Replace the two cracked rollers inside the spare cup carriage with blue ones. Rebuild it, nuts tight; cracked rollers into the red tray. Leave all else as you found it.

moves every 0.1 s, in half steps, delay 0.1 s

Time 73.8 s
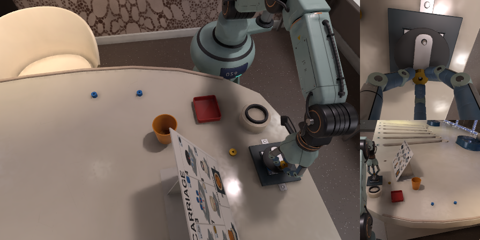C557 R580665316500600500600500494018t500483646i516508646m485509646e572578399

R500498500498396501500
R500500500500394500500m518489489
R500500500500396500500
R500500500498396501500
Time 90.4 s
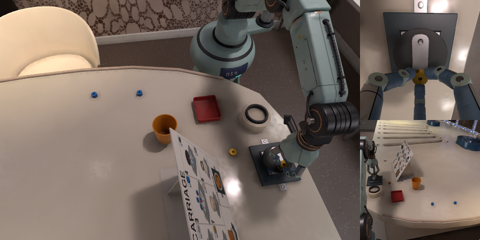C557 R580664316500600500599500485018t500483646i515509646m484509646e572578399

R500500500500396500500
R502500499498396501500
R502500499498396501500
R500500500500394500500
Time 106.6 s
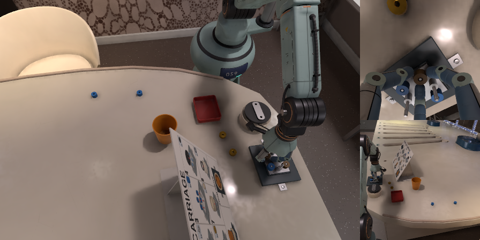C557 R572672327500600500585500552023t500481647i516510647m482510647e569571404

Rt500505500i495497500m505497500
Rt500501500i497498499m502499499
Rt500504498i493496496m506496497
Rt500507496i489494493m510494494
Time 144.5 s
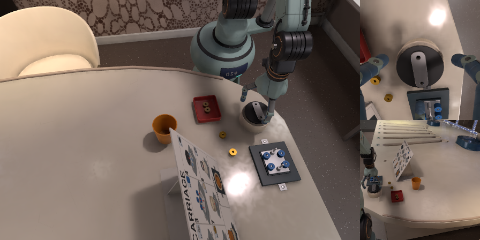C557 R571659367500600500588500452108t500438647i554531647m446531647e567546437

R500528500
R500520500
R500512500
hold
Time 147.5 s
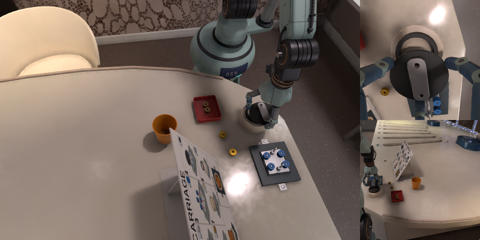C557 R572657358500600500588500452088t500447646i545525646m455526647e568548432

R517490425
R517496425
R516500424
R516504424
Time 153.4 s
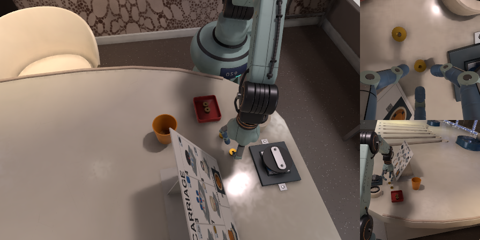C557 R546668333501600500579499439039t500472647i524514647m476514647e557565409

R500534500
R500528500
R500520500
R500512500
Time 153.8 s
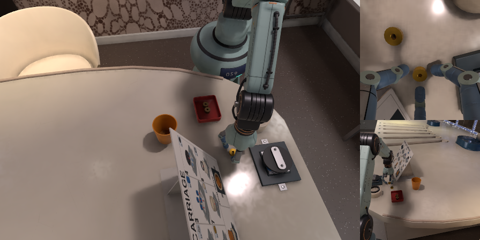C557 R546676332501600500579499439039t500472647i524514647m476514647e557568406

hold
hold
Rt500505500i496498500m505497500
hold
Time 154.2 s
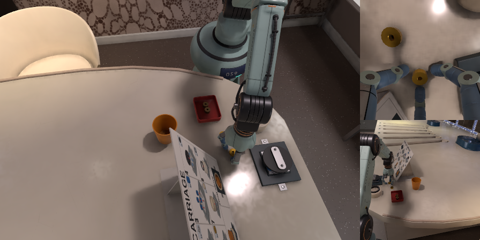C557 R546677332501600500579499439038t500473647i524514647m477513647e557569406

Rt500505500i496498500
Rt500505500i496497500m505497500
Rt500505500i496497500m505497500
Rt500505500i496498500m505497500
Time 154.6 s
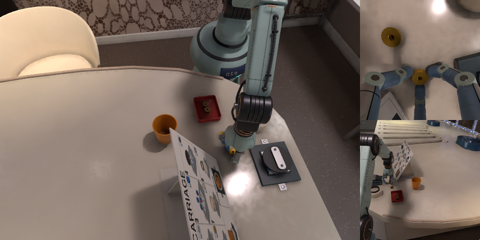C557 R546677332501600500579499439026t500479647i519511647m482510647e557569406

Rt500505500i495498500m505497500
Rt500500499i498499500m500500499
Rt500505497i495497497m507496496
Rt500509495i490494494m512493493
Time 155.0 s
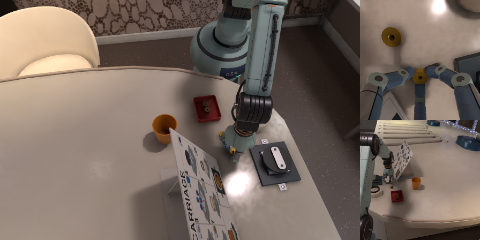C557 R546677332501600500579499439022t500481647i517509647m484509647e557569406

hold
Rt500508497i491495496m510493495
hold
hold
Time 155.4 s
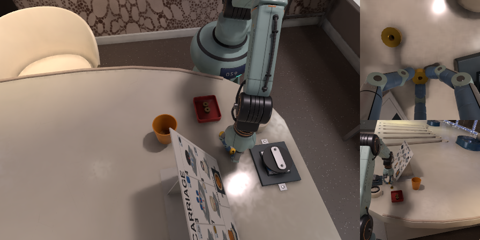C557 R546677332501600500579499439020t500482646i516509646m485509646e557569406

R502474499
R506448500
R523428500
R542422497
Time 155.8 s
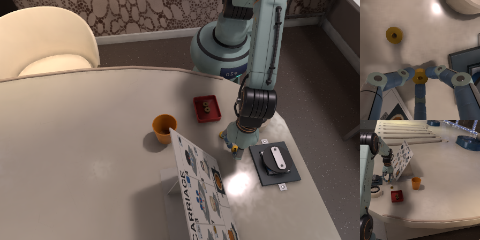C557 R548667332501600500579499439020t500482646i516509646m485509646e558565409

R567432497
R588456495t500509497i489495495m510492495
R598478494t500508497i490496496m509493496
R596498494
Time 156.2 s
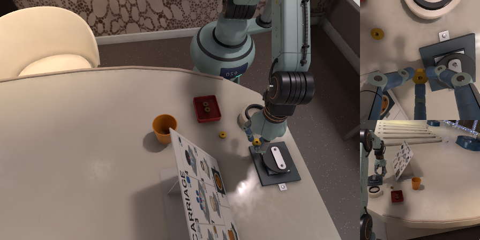C557 R563657331500600500579500439020t500482647i516509646m485509647e563562412

R577514495i491495496m510493495
R550522496
R525516499
hold
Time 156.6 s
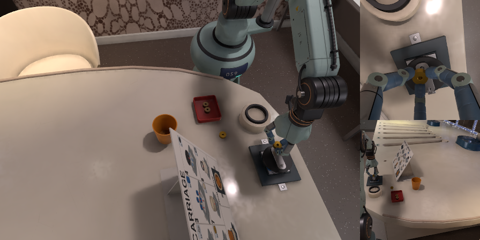C557 R578660330500600500579500439020t500482647i516509646m485509647e571564411

hold
hold
hold
hold
R499508498
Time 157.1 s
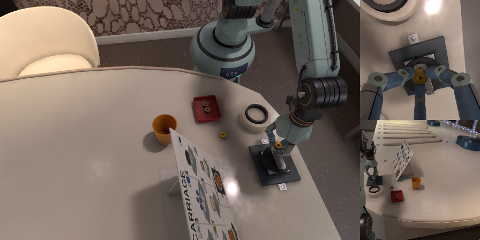C557 R578660330500600500579499439020t500482647i516509646m485509647e571564411

R499516498
R501516497
R502512499
R500510500
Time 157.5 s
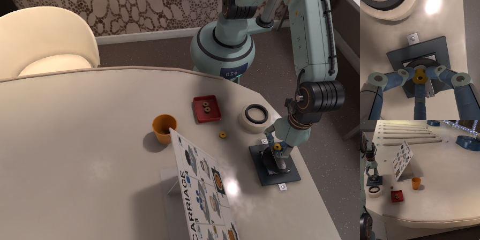C557 R578663330501600500579500439020t500482647i516509646m485509647e571565409

R500510500
hold
R500502500
Rt500509496i490494495m511492494
Rt500510495i488494494m512491493
R500502500500508500500t500513494i485492492m516490491
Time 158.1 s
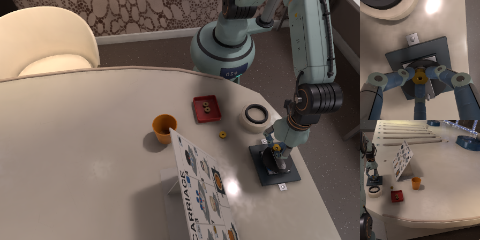C557 R578664330501600500579499439019t500482647i516509646m485509647e571566409

R500502500500544500500t500515493i482490490m518488489
R500502500500584500500
R500502500502602499500
R500502500502606499500m518487489
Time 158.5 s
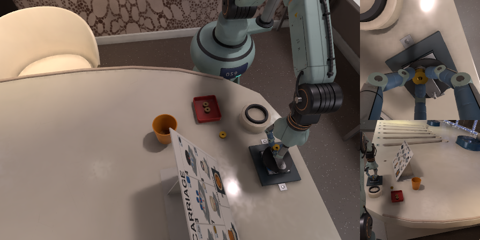C557 R578664330500600500546499411018t500483646i516508646m486509646e571566409

R500502500500604500500
R500502500500604500500
R502502499500606500500
R502502499500606500500
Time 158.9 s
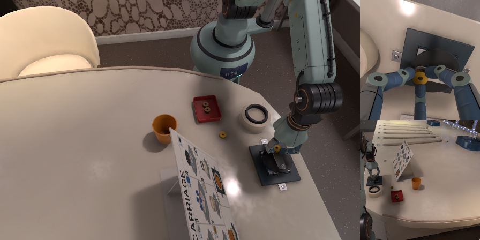C557 R578664330500600500469500405018t500483646i516508646m486509646e571566409

R499502498500606500500
R499502498499606498500
R499502498499606498500i481492490m517487489
R500502500500606500500
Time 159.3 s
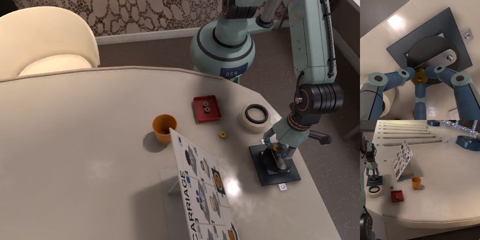C557 R578664330500600500409500457018t500482646i516508646m486509646e571566409

R499502498500604500500
R499502498500606500500
R499502498500604500500
R499502498500604500500
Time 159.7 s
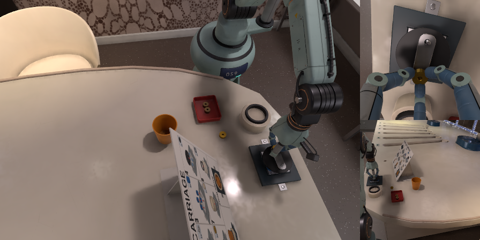C557 R578664330500600500406500535018t500482646i516508646m486508646e571566409

R499502498500606500500
R500502500500596500500
R500502500500562500500
R497502499500520500500
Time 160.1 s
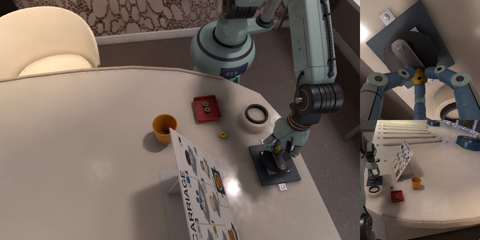C557 R578664330500600500454500589018t500482646i515508646m486508646e571566409

R497502499500504500500
hold
hold
Rt500512495i487493493m514490492
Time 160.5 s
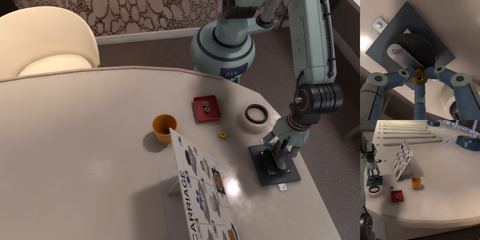C557 R578664330500600500459500591021t500481647i516509646m484509647e571566409

Rt500504498i495498498m505497498
Rt500499500i501501500m499500500
R500502500t500497500i503502500m498501500
Rt500495500i504503500m496502500
Rt500495499i505503500m495503499
Rt500497500i503502501
Rm498502500
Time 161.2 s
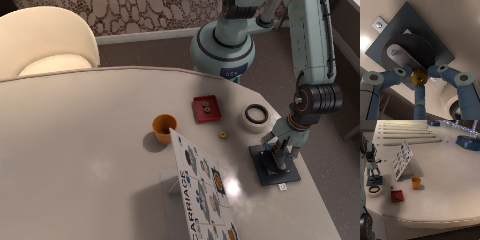C557 R578665330500600500458500591031t500476646i521512646m480511646e571566409

R500500500500496500500
R500498500500484500500
R500498500500466500500
R501498502500436500500
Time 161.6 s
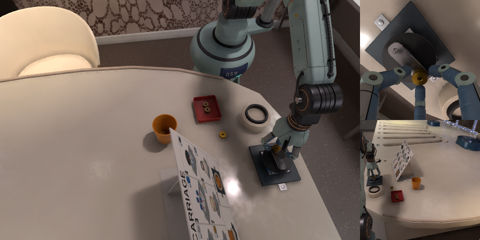C557 R578664330500600500446500584032t500476647i521512647m479512647e571566409

R501500502500412500500
R500500500500400500500
R499500498500398500500
R500500500500398500500
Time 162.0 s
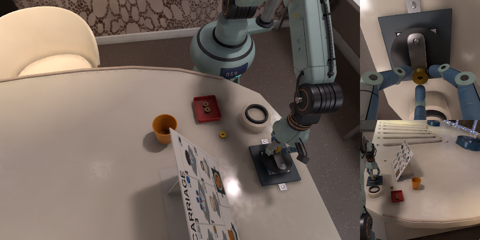C557 R578664330500600500404500528032t500476647i521512647m479512647e571566409

R500500500500396500500
R500500500498398501500
R500500500498398501500
R500500500500398500500
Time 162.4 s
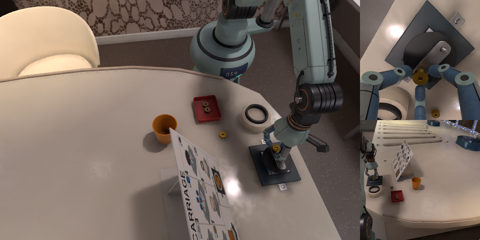C557 R578664330500600499412500452032t500476647i521512647m479512647e571566409

R500500500500396500500
R500500500500396500500
R500500500500400500500
R500500500501400502500
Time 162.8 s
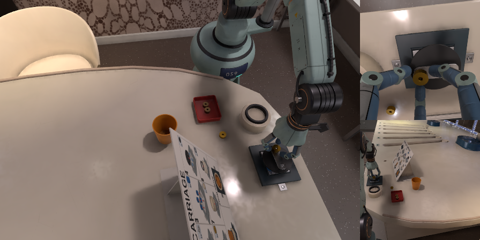C557 R578664330500600500463500407032t500476647i521512647m479512647e571566409

R500500500501396502500
R500500500500396500500
R500500500500396500500
R500500500500398500500
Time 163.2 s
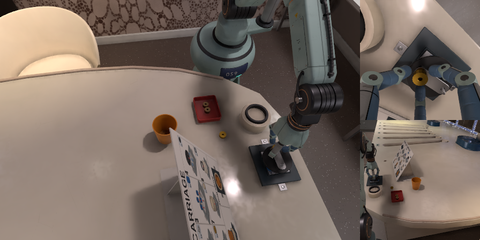C557 R578664330500600500548500412032t500476647i521512647m479512647e571566409

R500500500500398500500
R500500500498400501500
R500500500498398501500
R500500500500398500500
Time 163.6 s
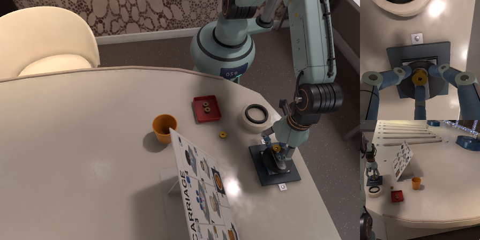C557 R578664330500600499596500472032t500476647i521512647m479512647e571566409

R500500500501400502500
R500500500501400502500
R500500500500396500500
R500500500500398500500
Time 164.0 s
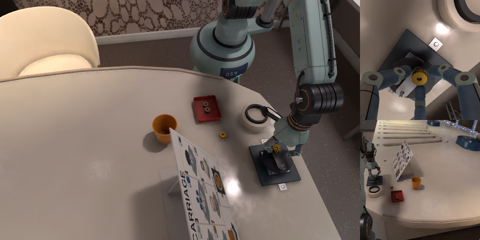C557 R578664330500600500588500548032t500476647i521512647m479512647e571566409

R500500500498398501500
R500500500498398501500
R500500500500404500500
R500500500500440500500
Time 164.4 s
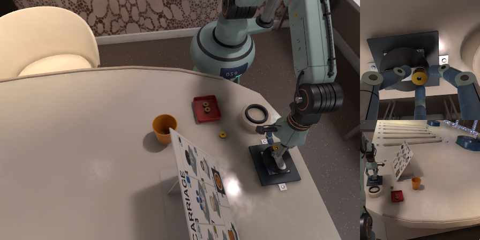C557 R578664330500600500531500595032t500476647i521512647m479512647e571566409

hold
R500500500500498500500
Rt500505500i495497500m504497500
hold
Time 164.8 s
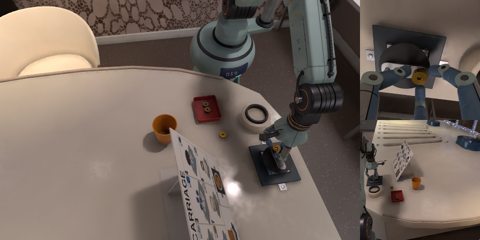C557 R578664330500600500522500598032t500476647i521512647m479512647e571566409

Rt500505500i495497500m504497500
Rt500505500i495497500m505497500
Rt500500499i495497500m505497500
Rt500501499i498499499m501499499
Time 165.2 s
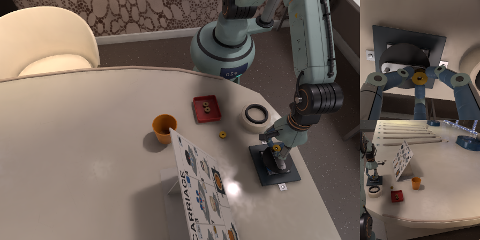C557 R578664330500600500522500598021t500480647i516509648m484509648e571566409

Rt500507497i491495495m507496496
Rt500514495i485491491m514492492
R500500500500508500500t500517492i480489487m519489488
R500500500500544500500
R500500500500584500500i481489488m518489489
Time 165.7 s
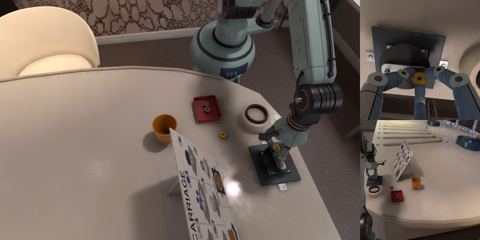C557 R578664330500600500536500593018t500482646i515508646m485509646e571566409

R500498500500600500500t500515493
R500498500500604500500
R500500500500604500500
R500498500499606498500
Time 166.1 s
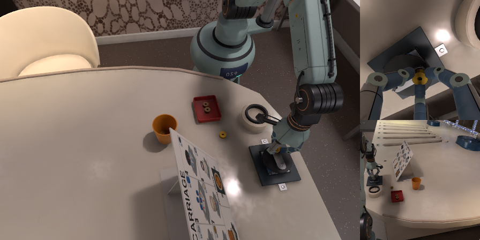C557 R578664330500600500591500541018t500482646i515508646m485509646e571566409

R498498501501604497500
R498500501502604499500
R500500500500606500500
R501500502500606500500
